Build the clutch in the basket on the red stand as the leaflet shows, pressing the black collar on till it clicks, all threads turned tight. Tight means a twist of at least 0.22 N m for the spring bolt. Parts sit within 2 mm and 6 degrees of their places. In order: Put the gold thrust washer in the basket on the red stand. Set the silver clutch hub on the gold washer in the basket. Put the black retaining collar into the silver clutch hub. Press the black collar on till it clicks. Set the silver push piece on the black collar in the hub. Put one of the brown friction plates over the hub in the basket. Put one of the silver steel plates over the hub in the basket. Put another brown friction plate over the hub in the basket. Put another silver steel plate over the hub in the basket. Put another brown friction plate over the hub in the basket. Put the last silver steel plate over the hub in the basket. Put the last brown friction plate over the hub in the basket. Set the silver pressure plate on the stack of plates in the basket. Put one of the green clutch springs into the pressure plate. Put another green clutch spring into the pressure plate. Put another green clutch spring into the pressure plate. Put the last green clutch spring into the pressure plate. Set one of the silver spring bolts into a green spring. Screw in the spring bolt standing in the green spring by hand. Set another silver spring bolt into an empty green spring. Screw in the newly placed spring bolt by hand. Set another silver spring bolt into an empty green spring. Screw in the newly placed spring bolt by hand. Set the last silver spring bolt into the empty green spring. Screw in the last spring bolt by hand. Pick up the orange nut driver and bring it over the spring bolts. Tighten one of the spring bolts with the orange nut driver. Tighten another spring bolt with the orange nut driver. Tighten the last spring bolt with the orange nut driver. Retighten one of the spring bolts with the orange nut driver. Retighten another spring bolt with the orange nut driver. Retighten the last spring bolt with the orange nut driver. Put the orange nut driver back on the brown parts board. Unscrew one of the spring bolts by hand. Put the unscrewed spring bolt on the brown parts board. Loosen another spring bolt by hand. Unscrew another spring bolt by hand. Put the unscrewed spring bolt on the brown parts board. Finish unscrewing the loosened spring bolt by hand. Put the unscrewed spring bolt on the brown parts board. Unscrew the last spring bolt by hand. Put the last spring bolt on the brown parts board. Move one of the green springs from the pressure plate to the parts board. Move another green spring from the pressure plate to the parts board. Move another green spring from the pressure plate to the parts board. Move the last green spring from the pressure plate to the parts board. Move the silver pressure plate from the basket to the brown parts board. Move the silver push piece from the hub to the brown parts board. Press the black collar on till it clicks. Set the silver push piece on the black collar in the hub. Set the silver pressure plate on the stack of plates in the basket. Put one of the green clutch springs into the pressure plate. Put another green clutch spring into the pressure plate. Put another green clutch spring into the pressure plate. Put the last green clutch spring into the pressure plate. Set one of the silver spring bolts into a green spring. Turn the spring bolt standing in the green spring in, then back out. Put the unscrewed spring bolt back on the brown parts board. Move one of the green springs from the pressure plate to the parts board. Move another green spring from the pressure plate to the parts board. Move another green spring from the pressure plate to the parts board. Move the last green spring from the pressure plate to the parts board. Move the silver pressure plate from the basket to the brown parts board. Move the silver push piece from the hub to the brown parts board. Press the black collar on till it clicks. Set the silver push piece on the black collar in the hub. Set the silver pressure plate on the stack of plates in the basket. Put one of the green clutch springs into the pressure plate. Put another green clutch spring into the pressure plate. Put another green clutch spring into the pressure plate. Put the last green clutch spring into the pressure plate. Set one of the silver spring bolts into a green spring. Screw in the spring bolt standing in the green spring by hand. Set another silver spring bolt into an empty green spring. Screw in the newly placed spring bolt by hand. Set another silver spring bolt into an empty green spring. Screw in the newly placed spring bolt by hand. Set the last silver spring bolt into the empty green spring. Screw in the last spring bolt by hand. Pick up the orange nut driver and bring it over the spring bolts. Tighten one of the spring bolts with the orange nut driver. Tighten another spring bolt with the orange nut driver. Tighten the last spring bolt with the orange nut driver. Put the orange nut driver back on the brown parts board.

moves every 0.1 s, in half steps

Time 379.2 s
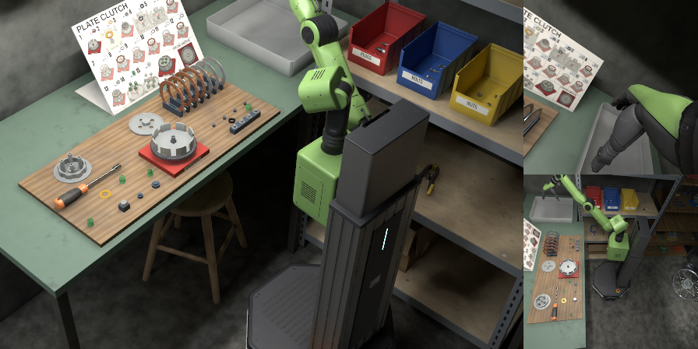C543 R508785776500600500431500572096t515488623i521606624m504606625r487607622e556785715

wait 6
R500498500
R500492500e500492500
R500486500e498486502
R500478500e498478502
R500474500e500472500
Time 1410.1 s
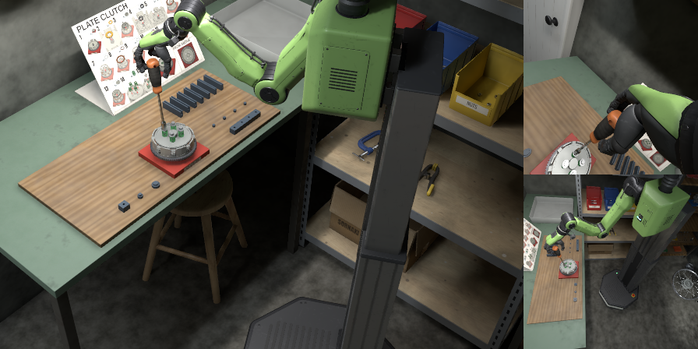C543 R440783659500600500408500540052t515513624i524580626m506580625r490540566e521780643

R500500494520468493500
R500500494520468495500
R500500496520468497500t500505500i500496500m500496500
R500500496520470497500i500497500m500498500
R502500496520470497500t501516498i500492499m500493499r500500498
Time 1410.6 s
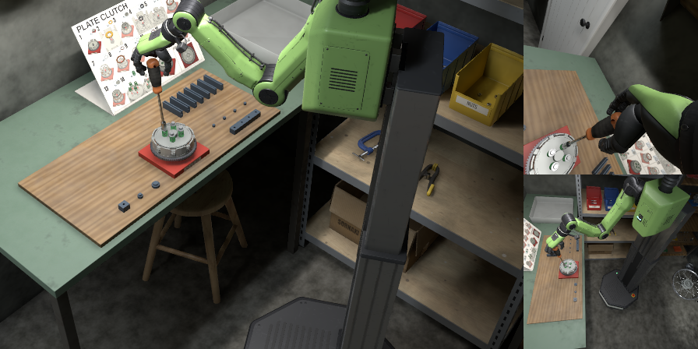C543 R440783659502598518401500512046t515516624i524578626m506577625r490540566e520780641

R502500494522470499500t500503500i500498500m500499500r500500501
R502500494522468501500t501513498i499492499m500493499r500500499
R502502496522470501500t499494501i500502500m500501501r500500501
R502502496524470503500
R502502496524472505500t499491501
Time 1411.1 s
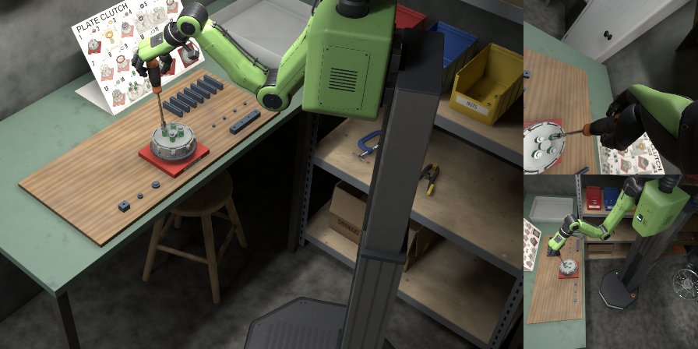C543 R441783659494593537401500485038t515521624i523574625m506575625r490540566e523782638

R504502496524472505500t500496500
R504502496522474507500t500499500
R504504496522478507500
R502502498516484505500
R502500498510490503500
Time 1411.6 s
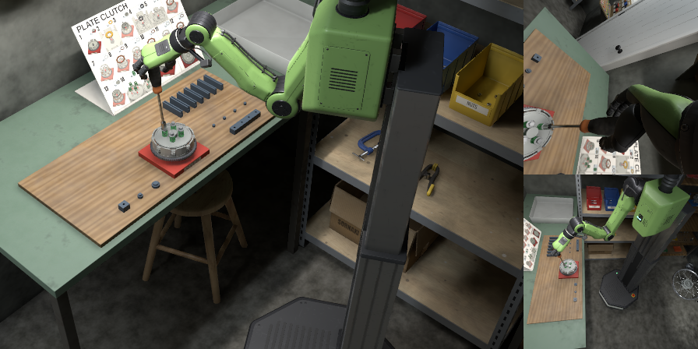C543 R441784659480583552407500464043t515518624i523576625m506575625r490540566e529785635

hold
R500500500502498502500
hold
Rt500505500i500496500m500495500
hold
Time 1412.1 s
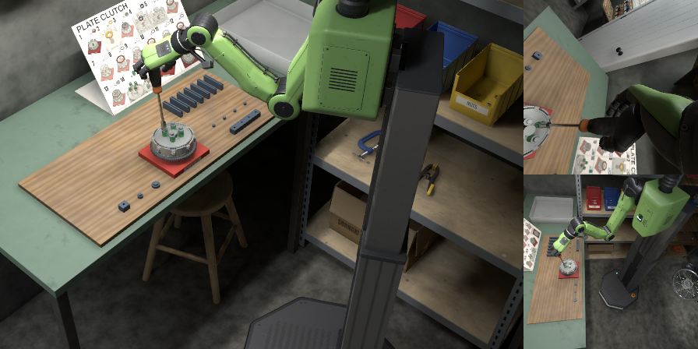C543 R441783659478581554407500462041t515519624i523575625m506575625r490540566e530785634

Rt500505500i500496500m500495500
Rt500504500i500496500m500495500
Rt500504500i500496500m500495500
Rt500504500i500496500m500495500
Rt500499500i500496500m500500499
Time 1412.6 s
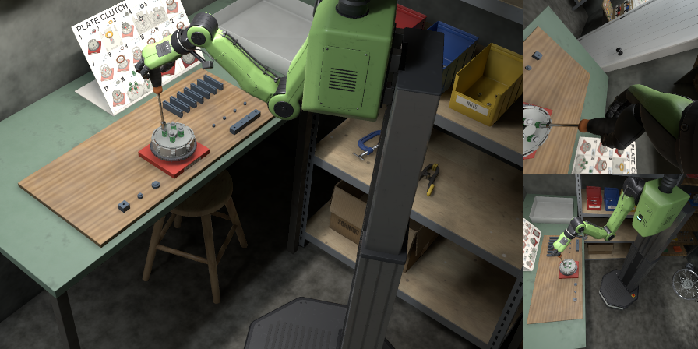C543 R441783659478582554407500462029t515524625i523568625m506568626r490540566e530785634

Ri500496501
Rt501507499i500499500m500496499
Rt502521495i499494498m500490497r500500498
Rt503528492i499491496m500487496r500500497
Rt502525492i499490496
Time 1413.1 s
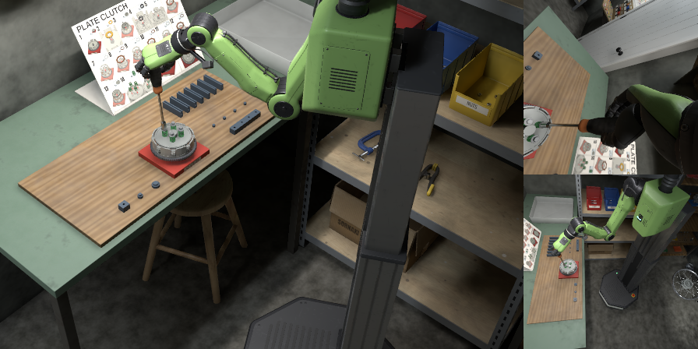C543 R441783659478582554407500462026t515526624i524567625m507567625r490540564e530785634

Rt502525492i499488497m499486495r500500497
Ri498488497r500500497
Rt502525492m499485495
Rt503526491i498488496r500500497
Rt503527491m499485494
R500500500498502498500t503528490i498487496r500501497
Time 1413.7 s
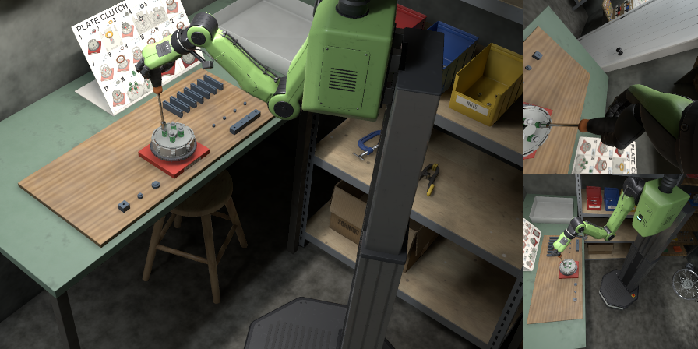C543 R441784659478582553407500462025t515526624i524566625m506567625r490540559e530785635

R500500498494504498500t503529490
R500500498490510497500m500484494
R502498498484516495500t503530489i499486496m500484493r500501499
R502498500478522493500t504530489
R504498500476526493500
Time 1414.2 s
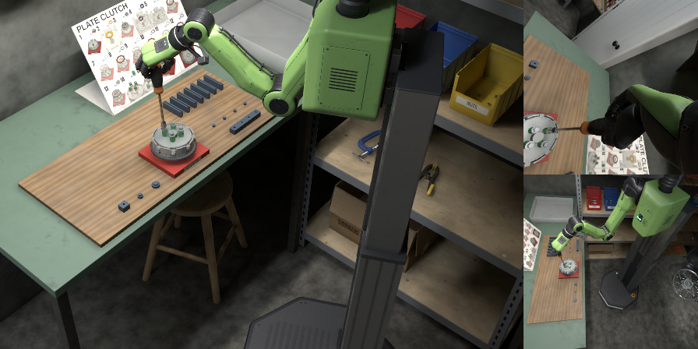C543 R442783658488589544403499475025t514526624i524566625m506566625r490542556e527784636

R504498500474528493500t504532488r499501499
R506498498474530495500i498485495m499484494
R506498496476530497500t505533487
R506498496476530497500
R504498498476532499500
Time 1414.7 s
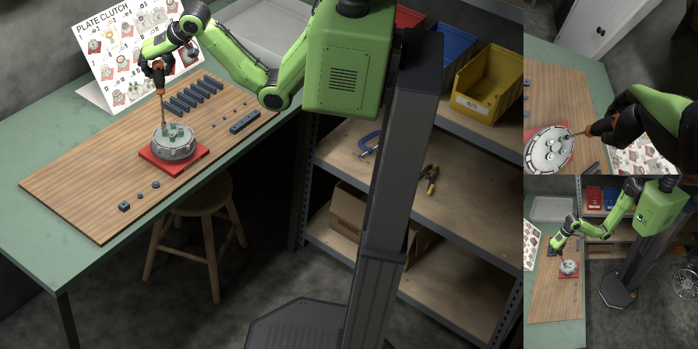C543 R444783657500597525400500501024t514526624i524566625m506565624r489543556e523782638

R502498500478532501500
R500498500478532503500
R500498500478532503500
R500498500478532503500
R500500500480532505500
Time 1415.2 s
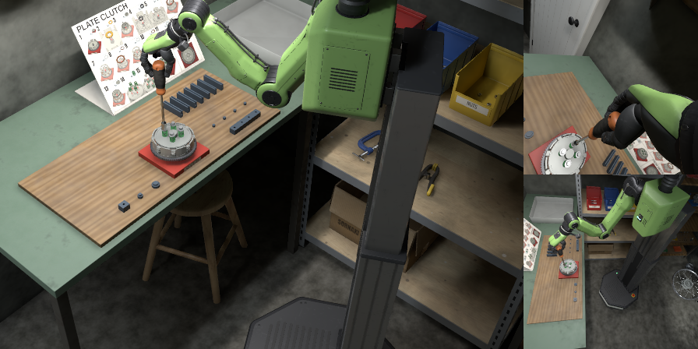C543 R444783658502600506404500529024t514526624i524566625m506565624r489543556e522781641

R500500500482528507500
R500500498488520505500
R500500498492514502500i497484494
R500500496492510502500
R500500496492510504500
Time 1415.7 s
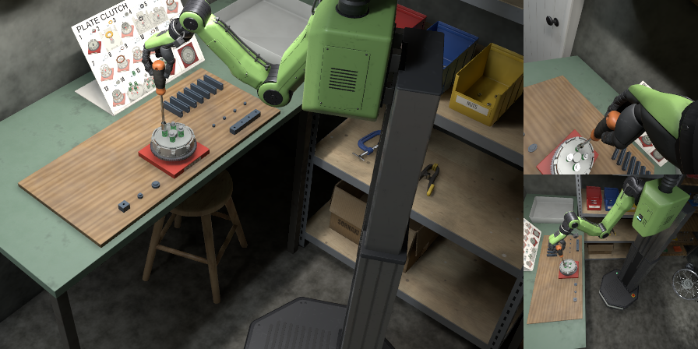C543 R444783658498600497410500544024t514527624i524566625m506565624r489543556e523781642

R500500496492510504500
R500500498492510504500
R500500498492510502500
R500500498492510504500
R498500496492510504500
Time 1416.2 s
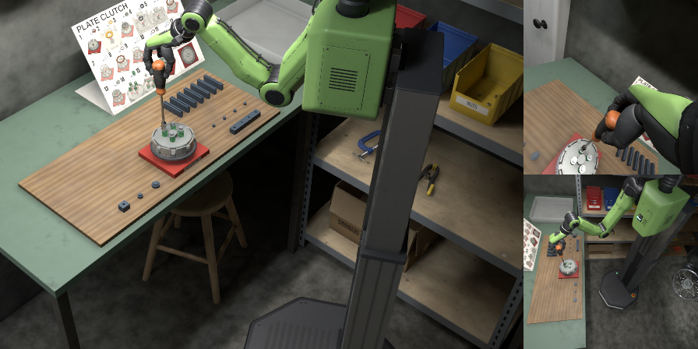C543 R444783658494600492415499552024t514527624i524566625m506565624r489543556e524782643

R500500496492510504500
R500500496492512504500
R500500498492512504500
R500500498492510504500
R500500496494510504500
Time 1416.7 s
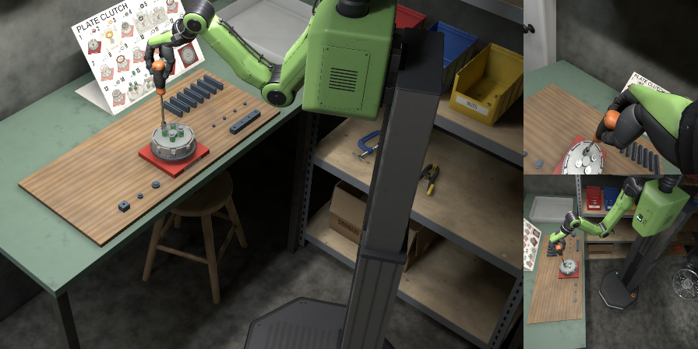C543 R444783658490599487420500560024t514527624i524566625m506565624r489543556e526782643

R500500496492510506500
R500500496492510506500
R500500496492510504500
R500500498490514507500
R502500498487522513500
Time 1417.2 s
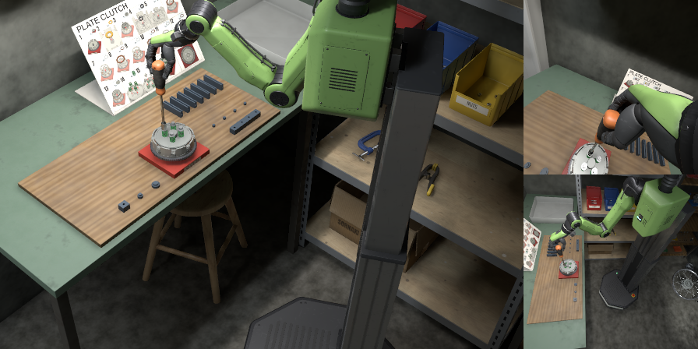C543 R444783658483597482427500568024t514527624i524566625m506565624r489543556e527783644

R504502498483526517500
R504502496483526519500
R502502496485520517500t507533487i497483494m500485495
hold
R498500496496504504500
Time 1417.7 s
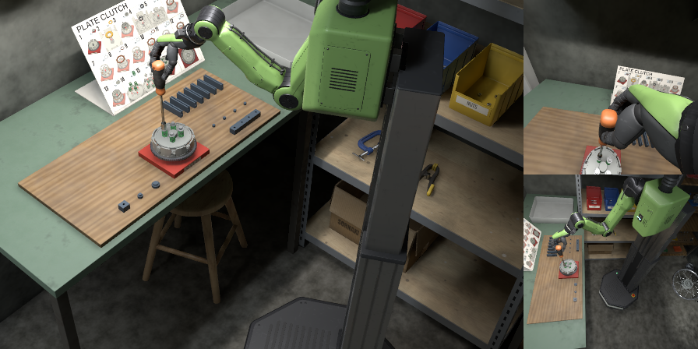C543 R445783658468592476439500579024t514527624i523566625m506565624r489543556e533785644

R498500496496504502500
hold
R500500496496502504500
R498500498498502502500
R492500504
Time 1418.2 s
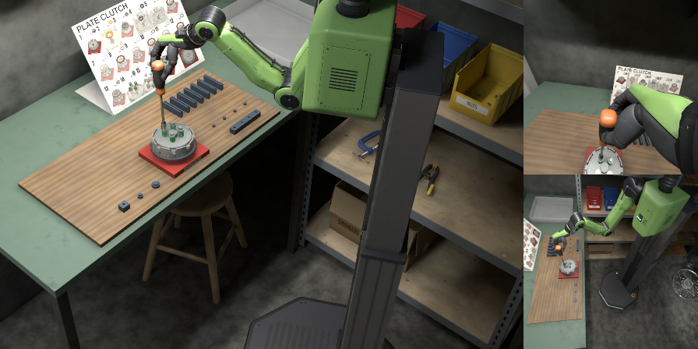C543 R445783658467591476441500581024t515527624i523567625m506565624r489543556e534785644

R488500507500500498500
R490500505
R494500502500500500500
R496500502
R496498502500500500500
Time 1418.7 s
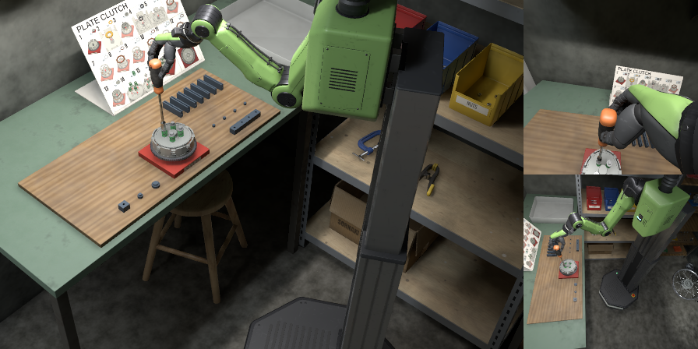C543 R443783660468592476441500581024t516527624i523567625m506565625r489543556e532784645

R496498502
Rt502517495i499491497m500493497
R496498500t499500500i500499500m500499500
Rt500498500i500501500m500502500
Rt500498500i500503500m500503500
